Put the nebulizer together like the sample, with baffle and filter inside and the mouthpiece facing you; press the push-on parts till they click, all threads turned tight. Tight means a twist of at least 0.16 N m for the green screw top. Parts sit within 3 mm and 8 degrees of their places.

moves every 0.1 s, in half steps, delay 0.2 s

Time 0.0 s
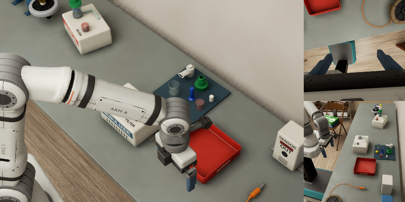C548 R506777436500600500556500417110e420683435

hold
B504500500
B513500500
B525500500
B533500500
B536500500
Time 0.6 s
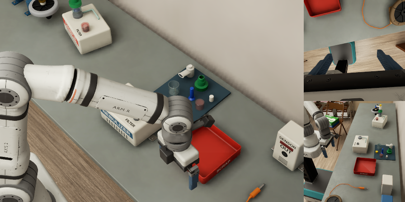C548 R508777438500600500556500417110e422683436

B533500500
B525500500
B513500500
hold
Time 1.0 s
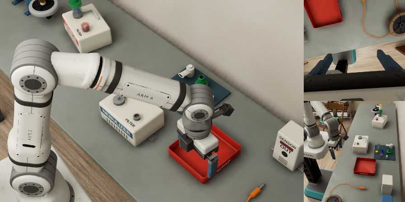C548 R521777446500600500556500417110e434683444

hold
hold
hold
hold
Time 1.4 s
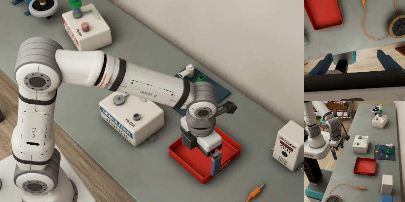C548 R522777447500600500556500417110e436683446

hold
hold
R505506524500500500460
R509514552500500500460
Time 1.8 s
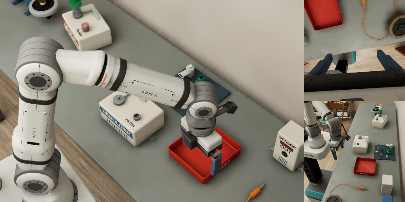C548 R522777447500600500556500417110e436683446

R516524579500500500460
R518530595500498500460
R517536601500498500460
R519538602500500500460
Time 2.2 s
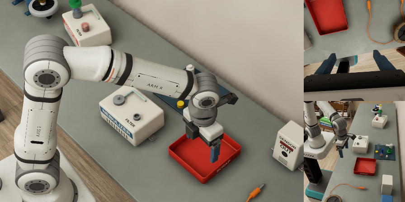C548 R524781459500600500557500418087e439683449

R519540602500500500460
R519540602501498498464
R519542602
R519542602
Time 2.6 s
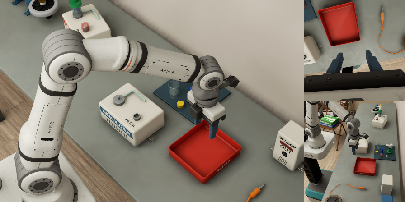C548 R528789481500600499557500418051e448687456

R519544602
R517546601
R517546601502498501500
R518546599
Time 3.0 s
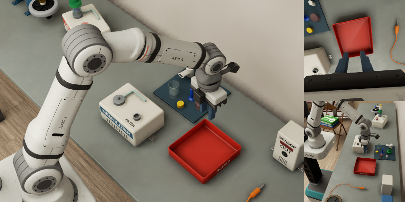C548 R532798503500600499558499418028e458693467

R519548597
R517550596
R517552596501498498500
R517552596
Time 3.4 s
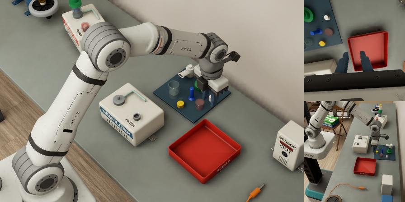C548 R536808524499600499558500419028e467702479

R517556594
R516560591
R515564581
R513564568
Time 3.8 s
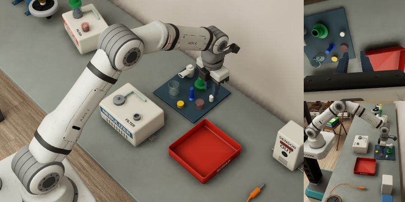C548 R540820544500600499559500419028e474716492

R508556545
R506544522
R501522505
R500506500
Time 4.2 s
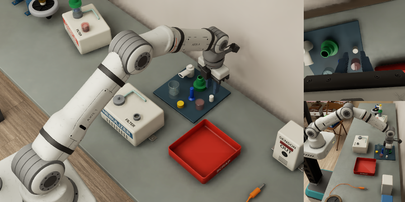C548 R542833557500600499559500419028e479731503

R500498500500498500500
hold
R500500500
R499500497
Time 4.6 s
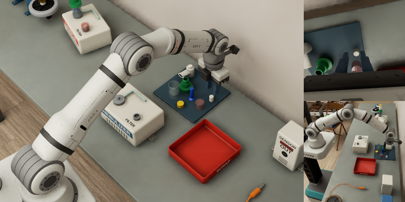C548 R542835557500600500560500420028e480733504

R496502491
R493508484
R495520488
R498530496
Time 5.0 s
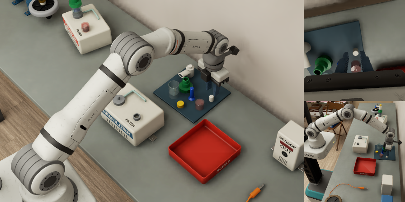C548 R542835556500600499560500420028e480732503

R500532500
R500524500
R500512500
R500504500
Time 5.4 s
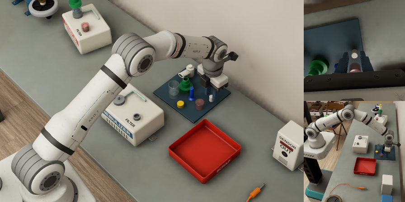C548 R541841555500600499560500420028e481734504

hold
R500498500500500500484
R500498500
hold
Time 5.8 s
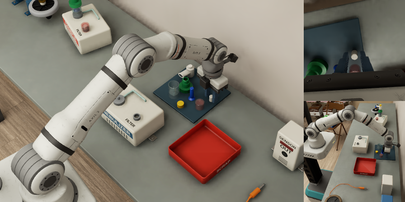C548 R541842555500600499560500420028e481735504

hold
hold
hold
hold
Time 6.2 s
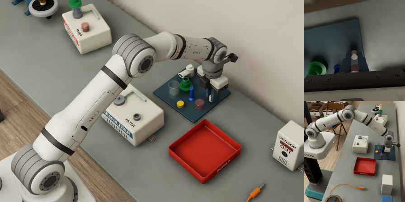C548 R541842555500600499560500420015e481735504

hold
R498474499
R495446497
R477424488
R457420479
R437424469
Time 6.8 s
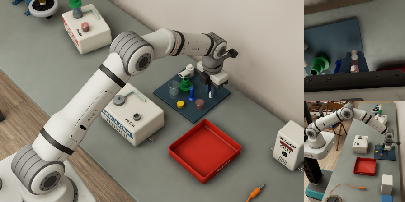C548 R540835555500600500560500420015e480731503

R425434462
R415448459500500500500
R409458458
R406466454
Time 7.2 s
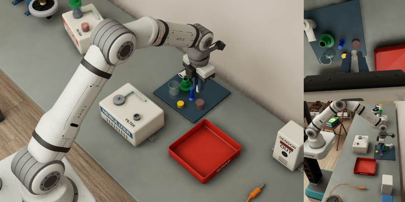C548 R526820548500600500560500420015e469714496

R405472453
R402478454
R402482454
R403488452
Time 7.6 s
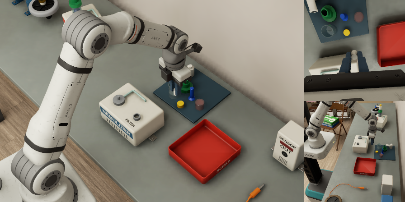C548 R506813538501600500560500420015e455699487

R405496453
R409506458
R418514461
R445522472
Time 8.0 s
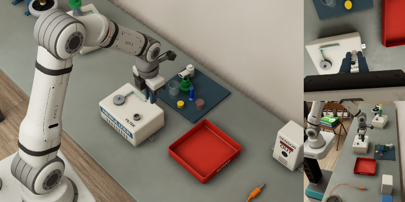C548 R486811528501600500560500420015e442690478

R470524484
R489518496
R496508500
R498502499
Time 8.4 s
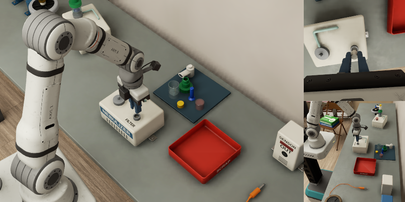C548 R475816523500600500560500420015e436687475

hold
hold
R503512499502516501500
R501522498502532501500
R501522498500538500500
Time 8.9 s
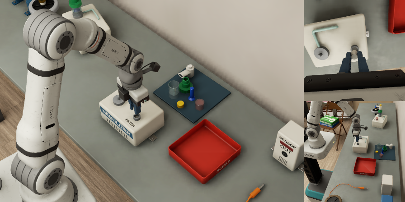C548 R475816523500600500560500420015e437687476

R500512500500538500500
R500506500500538500500
R500506500500534500500
R500510500500522500500
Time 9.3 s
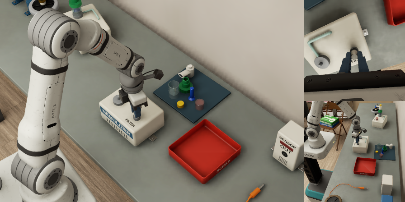C548 R475820522500600500538500407015e439689478

R498512499
R500510500
R500506500
R500504500
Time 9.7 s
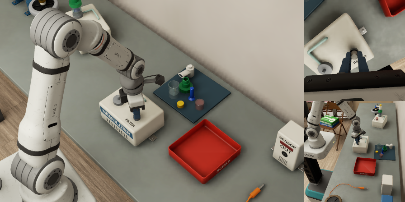C548 R475822522500600500521500402015e440689479

hold
hold
R500502500500500500512
hold
hold
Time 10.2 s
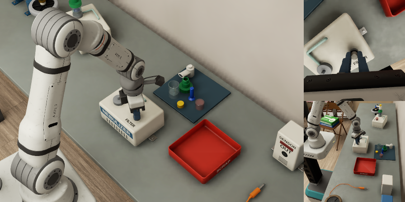C548 R475823522500600500521500402015e440690480

hold
hold
hold
R502488501500494500518
R508468502500486500500
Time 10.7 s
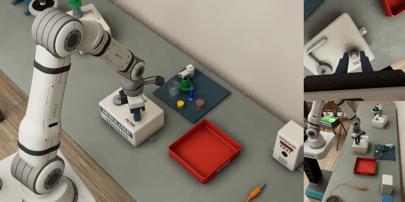C548 R475823522500600500521500402027e440690480

R528460512500476500500
R557468525500468500500
R582482539500464500500
R591494542500462500500
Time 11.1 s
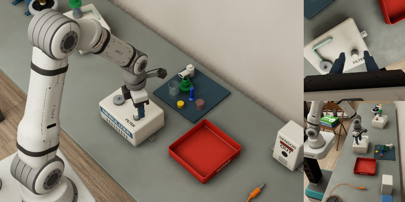C548 R479817524500600500534500406045e439689477

R592504541498462499500
R592510541498462499500
R591516542500462500500
R589522541501462498500
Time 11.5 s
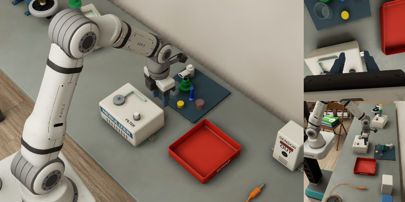C548 R498816533500600500559500419045e449694483

R588530540501464498500
R586536539501464498500
R577544534500462500500
R564552529500462500500
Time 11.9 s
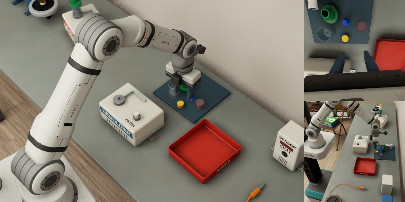C548 R518822542500600500579500438045e462705491

R544554519501468498500
R523546512501476498500
R507530504501486498500
hold
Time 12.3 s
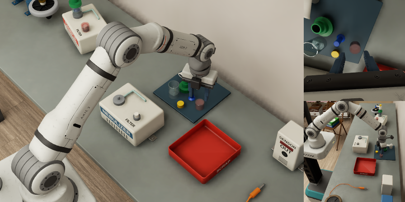C548 R530833547499600500592500460045e473718498

R498502499
hold
hold
R500520500
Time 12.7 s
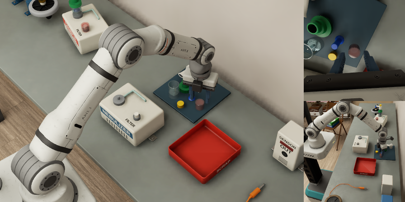C548 R530835548500600500593500464045e474721499

R498540499
R498544499
R500532500
R500516500
